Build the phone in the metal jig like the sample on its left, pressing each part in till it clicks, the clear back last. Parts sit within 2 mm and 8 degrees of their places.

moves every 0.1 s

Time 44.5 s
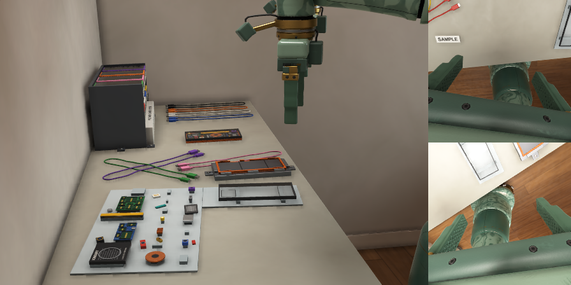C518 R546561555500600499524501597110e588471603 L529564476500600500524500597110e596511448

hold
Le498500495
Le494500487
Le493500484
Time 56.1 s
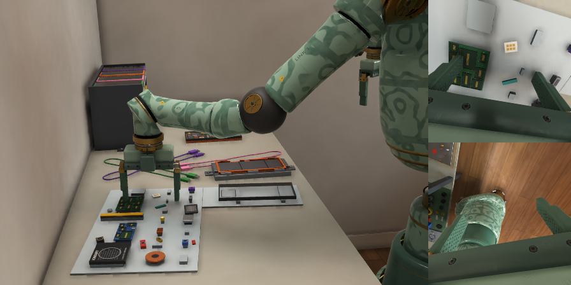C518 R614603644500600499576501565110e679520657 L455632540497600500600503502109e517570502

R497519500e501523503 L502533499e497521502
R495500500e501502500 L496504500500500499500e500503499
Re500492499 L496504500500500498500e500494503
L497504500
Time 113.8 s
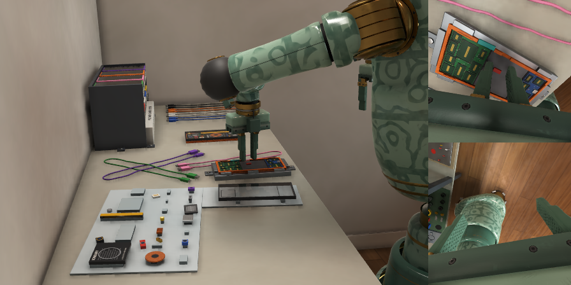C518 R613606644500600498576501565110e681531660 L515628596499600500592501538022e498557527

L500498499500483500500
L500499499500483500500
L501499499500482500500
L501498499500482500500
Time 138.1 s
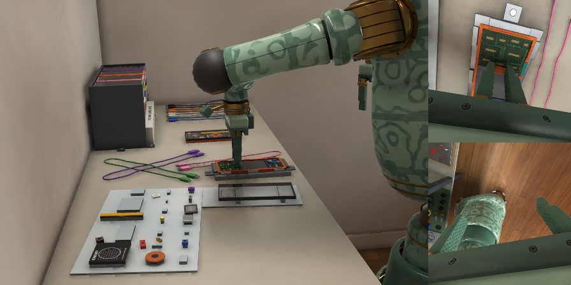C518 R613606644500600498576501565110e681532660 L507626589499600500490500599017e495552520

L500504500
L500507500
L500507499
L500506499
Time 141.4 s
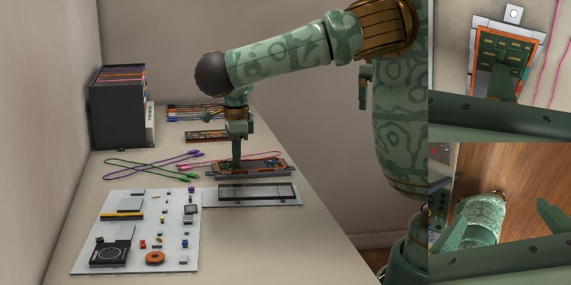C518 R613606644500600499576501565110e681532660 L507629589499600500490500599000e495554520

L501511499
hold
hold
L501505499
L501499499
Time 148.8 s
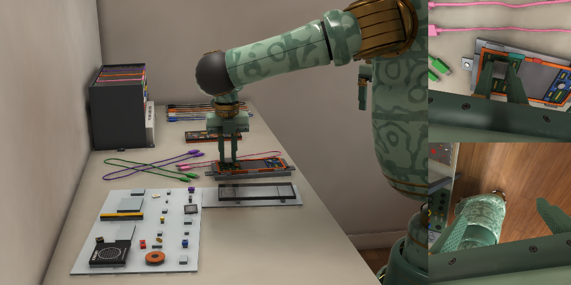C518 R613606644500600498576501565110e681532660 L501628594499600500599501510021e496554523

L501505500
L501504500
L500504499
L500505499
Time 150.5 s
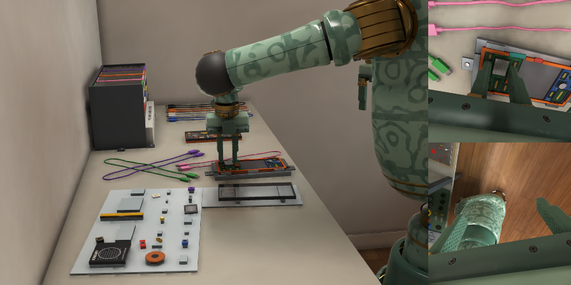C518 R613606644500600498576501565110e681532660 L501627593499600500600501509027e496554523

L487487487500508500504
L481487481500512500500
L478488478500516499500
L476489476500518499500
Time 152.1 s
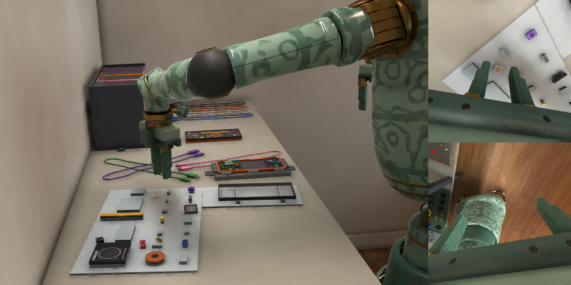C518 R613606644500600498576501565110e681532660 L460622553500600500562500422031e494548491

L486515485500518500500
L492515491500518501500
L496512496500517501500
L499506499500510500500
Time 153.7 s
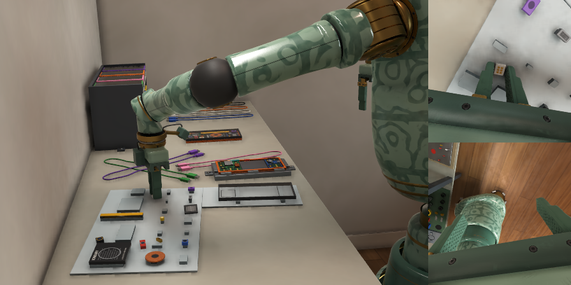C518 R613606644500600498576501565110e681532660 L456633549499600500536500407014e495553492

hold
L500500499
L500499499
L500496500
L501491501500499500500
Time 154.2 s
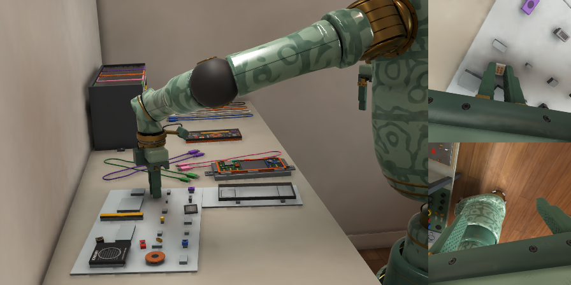C518 R613606644500600498576501565110e681532660 L456632549499600500536500407014e495552492

L506486503500496500500
L511482507500492500500
L517481511500488500500
L523483515500484499500
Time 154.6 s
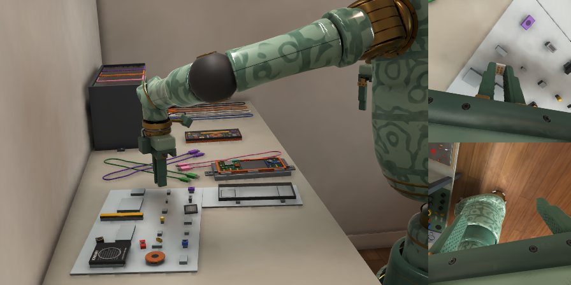C518 R613606644500600498576501565110e681532660 L459626551499600500544501410014e494549491

L527485517500482499500
L528488518500482499500
L528491518500482500500
L529493519500482500500
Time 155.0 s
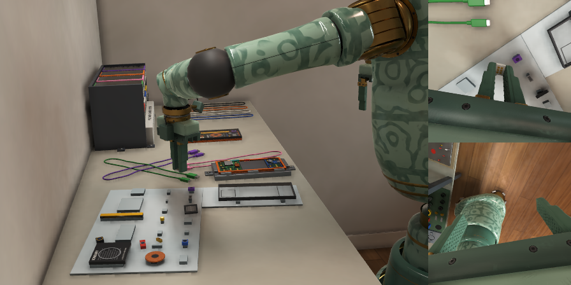C518 R613606644500600498576501565110e681532660 L471620559499600500567500425014e493548492

L529495519500482499500
L529496519500482499500
L529497520500482500500
L529499519500482500500
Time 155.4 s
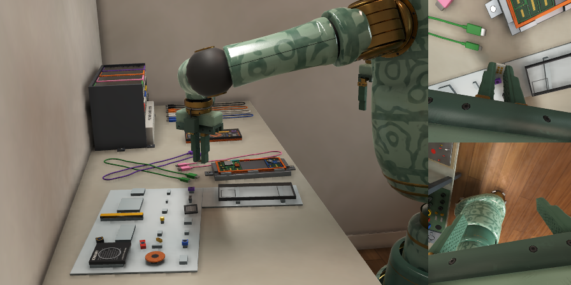C518 R613606644500600498576501565110e681532660 L485618569499600500586501449014e493548498

L529501519500483500500e499499518
L530502519500482500500
L529504519500482499500
L528506518501482499500
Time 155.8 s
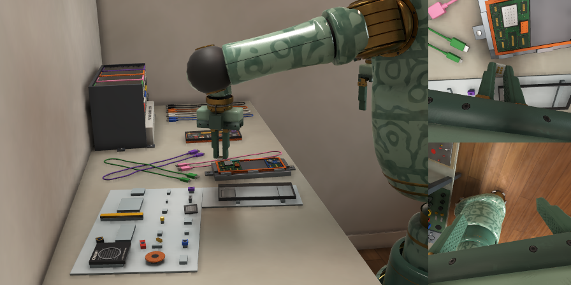C518 R613606644500600498576501565110e681531660 L498620577499600500597500474014e493549506

L524508516501482500500
L520511513500482500500
L513511508500482500500
L506510504500484500500
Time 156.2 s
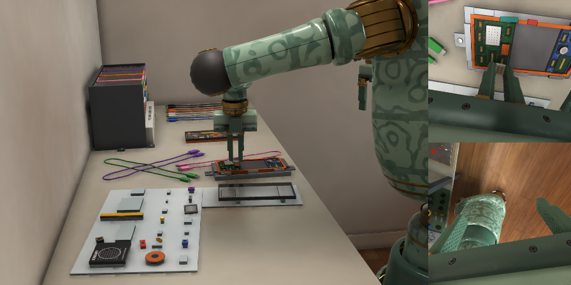C518 R613606644500600498576501565110e681531660 L506624583499600500600501501014e494552514

L503506501500490500500
hold
hold
hold
hold
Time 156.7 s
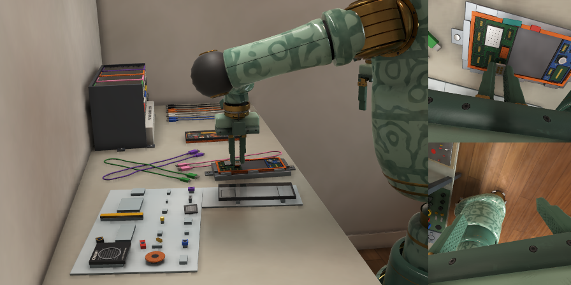C518 R613606644500600498576501565110e681531660 L507626583499600500599501510014e494553514

L500503499
L500507499
L500507500
L500506500
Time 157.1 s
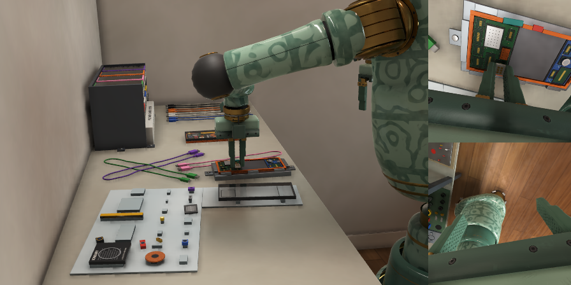C518 R613606644500600498576501565110e681531660 L507628583499600499599501510014e494554514

L500504500
L501503500
L501504500
L501506499
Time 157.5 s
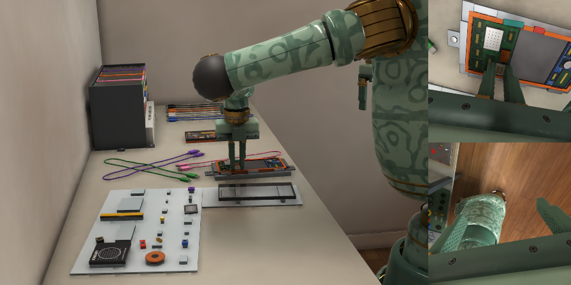C518 R613606644500600498576501565110e681531660 L507629583499600500599501510014e495554515

L500509499
L500510499
L500511499
hold
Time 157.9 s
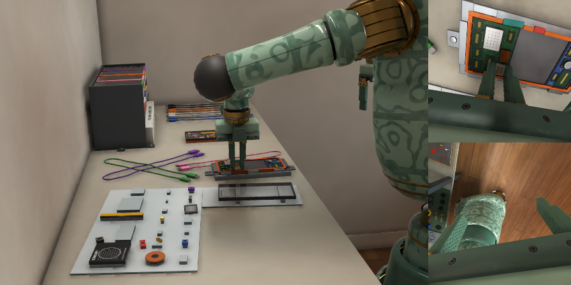C518 R614606644500600499576501565110e681531660 L507630583499600500599501510014e495555515

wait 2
L500506499
L500502499500500500510
L500501499500500500506
hold
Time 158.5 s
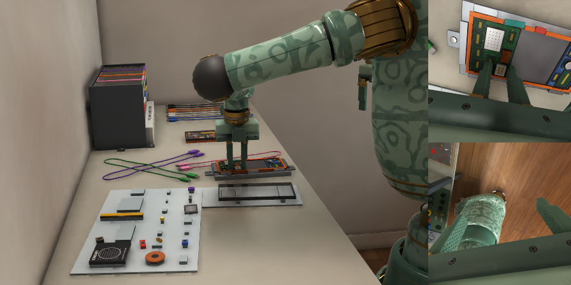C518 R613606644500600498576501565110e681532660 L507630583499600500599501510024e495555514

hold
L501500499
L501494500
L500488497
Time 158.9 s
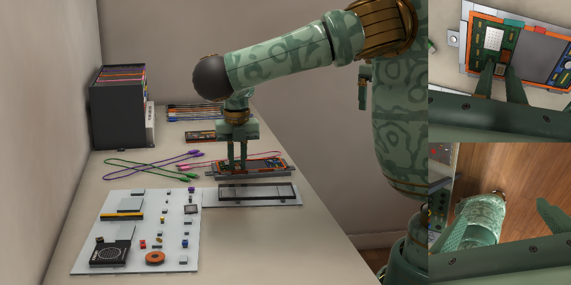C518 R613606644500600498576501565110e681531660 L507629583499600500599501510020e494554514

L494486486500498500500
L487487473500496500503
L481488462500494500500
L478489455500492500500
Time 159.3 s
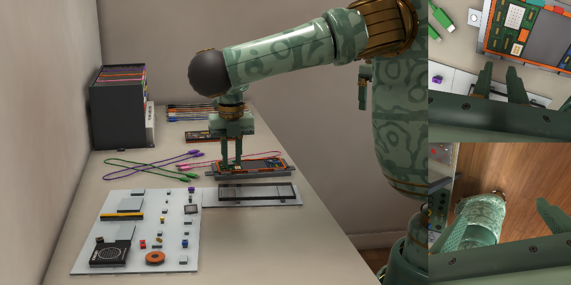C518 R613606644500600498576501565110e681531660 L502623573499600500599501516023e493550503

L478490452500491499500
L478491451500491499500
L477493451500491500500
L477494452499491500500
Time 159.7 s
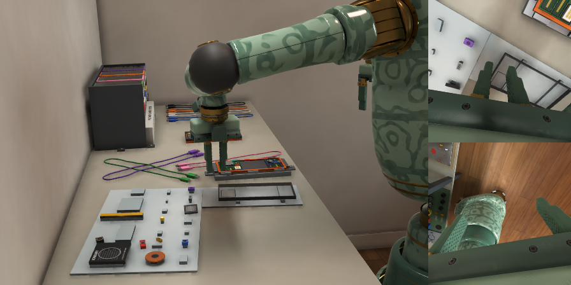C518 R613606644500600498576501565110e681531660 L492619552499600501596500529023e495543481

L477496452499491500500
L477497452500491500500
L476498451500491500500
L476500452499491500500
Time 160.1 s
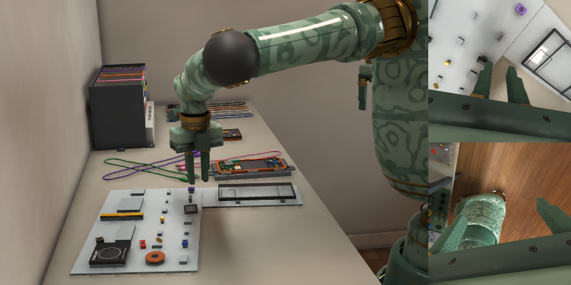C518 R613606644500600498576501565110e681531660 L482618530500600500591500542023e502537465

L477502453500491500500
L477503452500491500500
L477505452500491500500
L478509454500491500500
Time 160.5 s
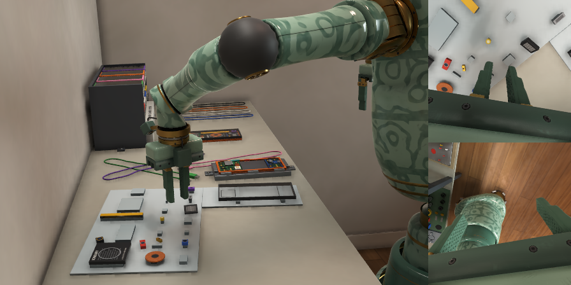C518 R613606644500600498576501565110e681531660 L471620509500600501584500554023e509531456

L480512459499491501500
L484515466499491501500
L490516478500491500500
L495515489500491500500
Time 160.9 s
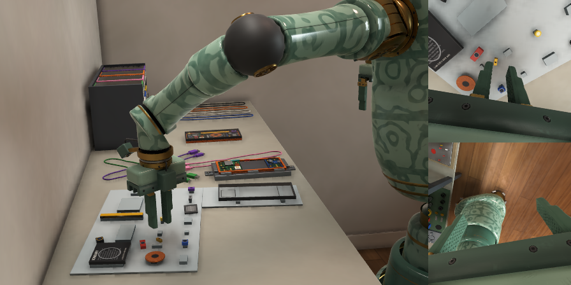C518 R613606644500600498576501565110e681531660 L464626494500600500576500565023e510531454

L498509495
hold
hold
hold
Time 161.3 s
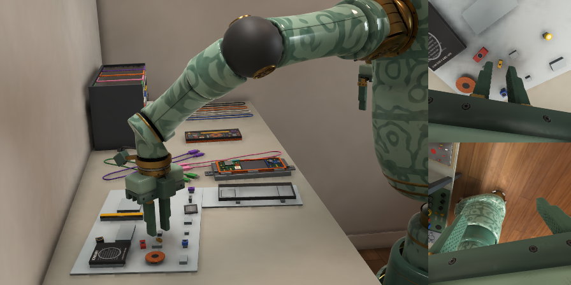C518 R613606644500600498576501565110e681531660 L464628493500600500573500569023e509531455

L500505500500499500493
L500511500
L500511500
L500507500
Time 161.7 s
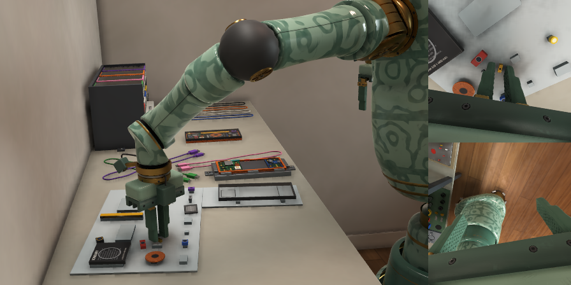C518 R613606644500600498576501565110e681531660 L464632493500600500572500569016e508533456

L500504500
hold
hold
L501499500500500500484
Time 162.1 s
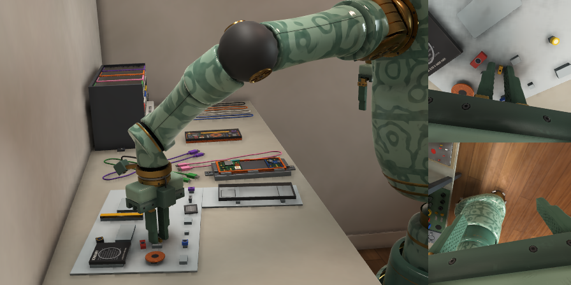C518 R613606644500600498576501565110e681531660 L464633493500600500572500569010e508533456

hold
hold
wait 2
L500496500
L501491501
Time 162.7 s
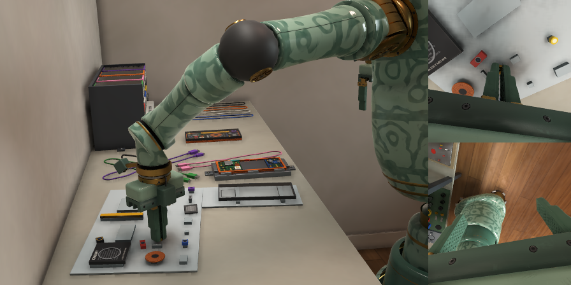C518 R613606644500600498576501565110e681531660 L464632493500600500572500569004e508533456

L508485510500502500500
L516481522500504500500
L523481533500506500500
L529483540500507500500
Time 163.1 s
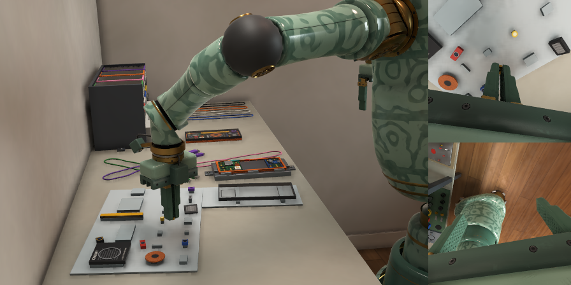C518 R613606644500600498576501565110e681531660 L471624504499600500577501564004e509531455

L531487543500508499500
L532490545500508499500
L532492545500508500500
L531493544500509500500
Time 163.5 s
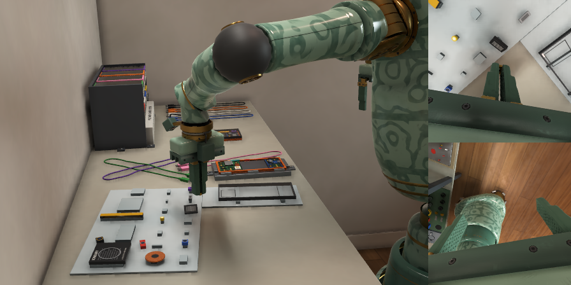C518 R613606644500600498576501565110e681531660 L484620522499600500583501555004e506534459

L531495544501508499500e484513526
L532496545501508499500
L531497545500508500500
L532499544500508500500
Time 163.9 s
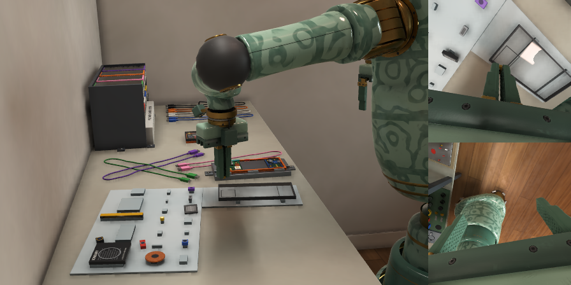C518 R613606644500600498576501565110e681531660 L499618544499600500590501543004e499540472

L532499544500508500500
L532500545500509500500
L532501545501509500500
L532502544501508500500
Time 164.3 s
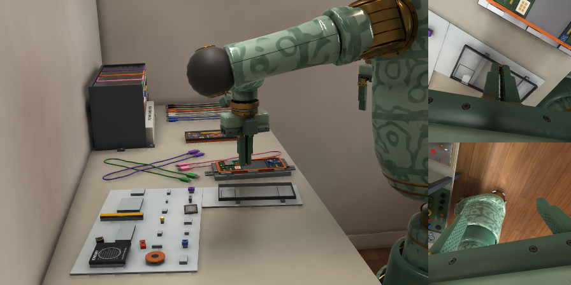C518 R613606644500600498576501565110e681531660 L513619564499600500595501531004e493547493

L532503544500508500500
L531505544500508499500e502509554
L528508539501508499500
L524509533501508500500
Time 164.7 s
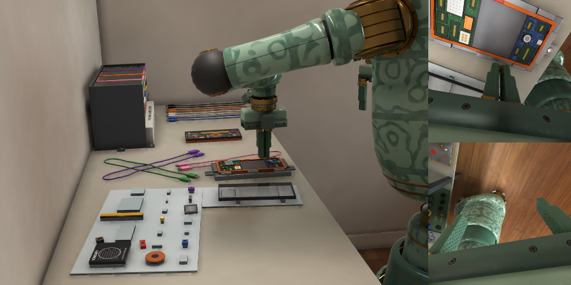C518 R613606644500600498576501565110e681531660 L526622582500600500598500519004e494552516

L517510523501508500500
L510511513501508500500
L504507505
L501502501500501500500
